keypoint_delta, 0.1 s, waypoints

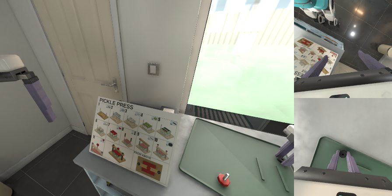R 658 507 277, 0 100 0, -29 0 -96, 30. L -347 197 212, 0 100 0, -97 0 -26, 128. Base. Camera 528, 0 51 86, 100 0 0

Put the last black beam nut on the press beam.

R500485500498500495502500505 L501500502498499499499500496 B500500500
